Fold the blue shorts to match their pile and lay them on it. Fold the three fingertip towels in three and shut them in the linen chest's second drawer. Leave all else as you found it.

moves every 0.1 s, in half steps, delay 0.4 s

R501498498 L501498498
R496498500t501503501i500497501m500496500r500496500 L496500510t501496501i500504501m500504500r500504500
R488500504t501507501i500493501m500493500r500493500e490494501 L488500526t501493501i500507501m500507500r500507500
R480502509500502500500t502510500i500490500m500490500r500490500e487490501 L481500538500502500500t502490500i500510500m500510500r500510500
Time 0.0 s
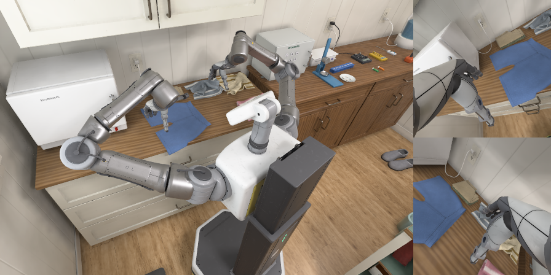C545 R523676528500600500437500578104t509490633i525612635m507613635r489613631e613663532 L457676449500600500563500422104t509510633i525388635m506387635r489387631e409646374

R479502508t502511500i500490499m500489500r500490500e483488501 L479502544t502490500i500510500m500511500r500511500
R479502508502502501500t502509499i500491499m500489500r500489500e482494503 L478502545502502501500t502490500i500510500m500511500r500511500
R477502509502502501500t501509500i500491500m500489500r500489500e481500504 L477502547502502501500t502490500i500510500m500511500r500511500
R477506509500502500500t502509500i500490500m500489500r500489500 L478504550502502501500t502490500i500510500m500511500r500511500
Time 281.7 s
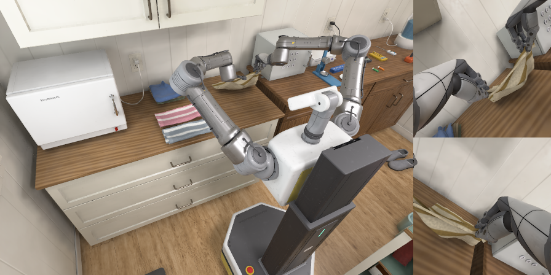C545 R583685579488595530464468588000t516539635i526554636m506555636r489551631e679621517 L538684557501590544498544410000t517456635i526442636m507443637r489448632e487621446

R503458450510496504500t502519493 L501456451t502483494
R504460448508498503500t502519493 L502458452500496500500t502483494
R503458450507498504500t502519494 L502460452500496500500t502483494
R503458450507498504500t502519494 L502460452502496501500t502483494
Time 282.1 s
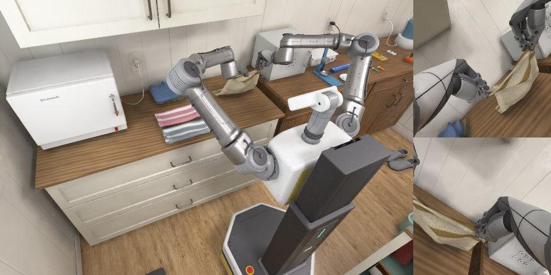C545 R583674569485592536464460584000t517539636i526554636m506555636r489551631e685616511 L537674547499589546501546411000t517456635i526442637m507443637r489448632e486613435

R503460450506498502500t502519494 L501458451503498502500t502483494
R502456449504500500500t502519494 L502458449503498499500t502483494
R502456449504500500500t502519494 L502456449503498499500t502483494
R503458450503500502500t502519494e505480477 L503456450504498500500t502483494e497486456
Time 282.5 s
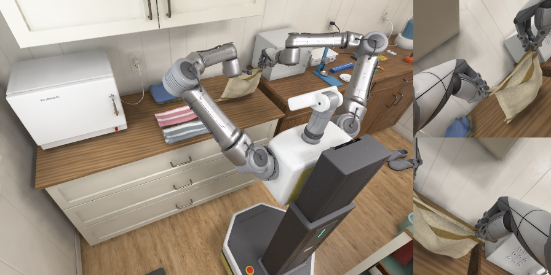C545 R584666560481589541464455581000t517539635i526554636m506555636r489551631e688614508 L537666538499588547504547412000t517456635i526442637m507443637r489448632e484610428

R503458450503500502500t502519494e506480475 L503460450t502483494e499486454
R506462449504500500500t502519494e504484479 L504464448502498501500t502483494
R506470449504500500500t502519494e505486482 L504470448502498501500t502483494
R506476449503500502500t502519494e504486483 L508476450503498499500t502483494
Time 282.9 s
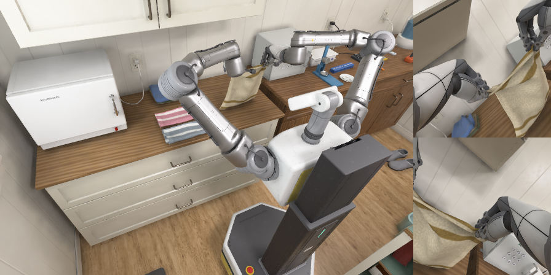C545 R584657549480587545464451579000t517539636i526555636m506555636r489551631e690610503 L537657528498587549505549413000t517456635i527442637m507443637r489448632e482607417

R507482452t502519494e504488486 L510482452t502483494
R510490452t502519494e504488486 L508488450500498500500t502483494
R511494453t502519494 L510492452497498501500t502483494
R510494452498500499500t502519494 L511494453494498501500t502483494
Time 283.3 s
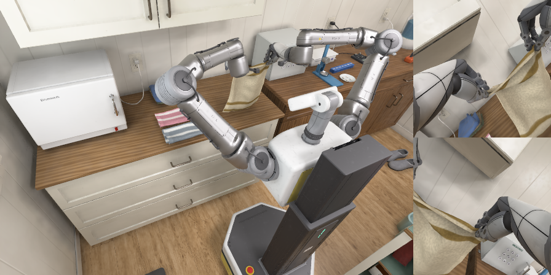C545 R585649538479585548464448577000t517540636i526555636m506556636r489551631e692606498 L538649517496586551506551414000t517456635i527442637m507443637r489448632e482604407

R511494453497500498500t502519494 L513496454494498501500t502483494
R513496454497500498500t502519493 L513496454496498500500t502483494
R515496455497500498500t502519493 L515496455496498500500t502483494
R514496456t502519493 L515496458496498500500t502483494
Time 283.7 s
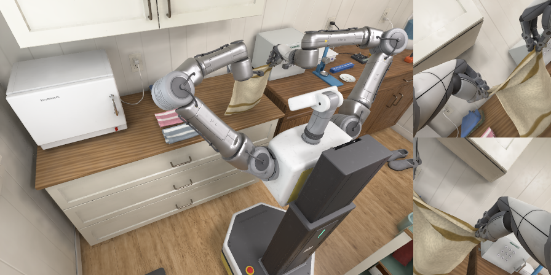C545 R587646528478584549465446577000t517540636i526555636m506556636r489551631e693604494 L540646506496585552508552415000t517456635i527442637m507443637r489448632e481604399

R512498458497500498500t502519494 L514496459496498500500t502483494
R513498461t502519494m500493497e505492482 L512498463496498500500t502483494
R509498475t502519494 L509500475t502483494
Rt502519494 Lt502483494
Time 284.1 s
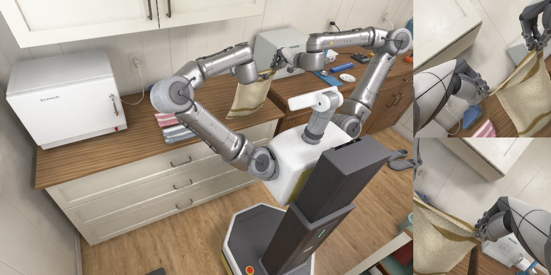C545 R590645517479586547464449578000t517540635i526555636m506556636r489551631e695601490 L543645495495587549509549413000t517456635i527442637m507443637r489448632e481603393

Rt502519493 L501498498t502483494
R500500500t502519493 Lt502483494
Rt502519493 Lt502483494
Rt502519494 Lt502483494
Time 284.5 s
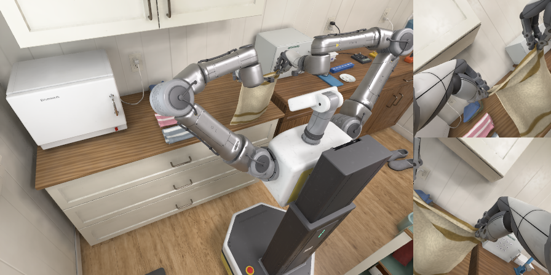C545 R592645510479586546464450579000t517540636i526555636m507555636r489551631e695600488 L545645489495588547510547412000t517456635i527442637m507443637r489448632e481603390

Rt502519494 Lt502483494
R501498498t502519494 Lt502483494
Rt502519494 Lt502483494
Rt502519493 Lt502483494
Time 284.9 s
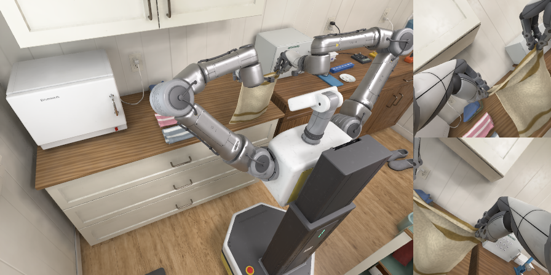C545 R592645511480587546464450579000t517540635i526555636m507555636r489551631e695600488 L545645489495588546510547412000t517456635i527442637m507443637r489448632e481603390

Rt502519493 Lt502483494
Rt502519493 Lt502483494
Rt502519494 Lt502483494
Rt502519494 Lt502483494
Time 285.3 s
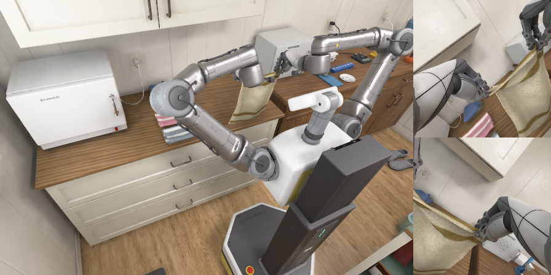C545 R592645511479587546464450579000t517540636i526555636m507555636r489551631e695600488 L545645489495588547510547412000t517456635i527442637m507443637r489448632e481603390

Rt502519494 Lt502483494
Rt502519494 Lt502483494
Rt502519494 Lt502483494
Rt502519494 Lt502483494
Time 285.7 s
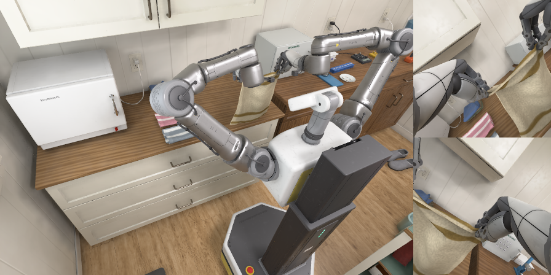C545 R592645511479587546464450579000t517539635i526555636m507555636r489551631e695600488 L545645489495588547510547412000t517456635i527442637m507443637r489448632e481603390

Rt502519493 Lt502483494
Rt502519493 Lt502483494
Rt502519493 Lt502483494
Rt502519494 Lt502483494
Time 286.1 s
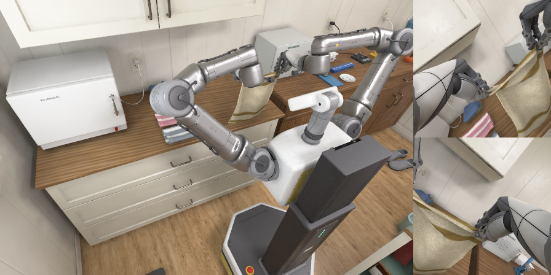C545 R592645511479587546464450579000t517540636i526555636m507555636r489551631e695600488 L545645489495588547510547412000t517456635i527442637m507443637r489448632e481603390

Rt502519494 Lt502483494
Rt502519494 Lt502483494
Rt502519494 Lt502483494
Rt502519494 Lt502483494
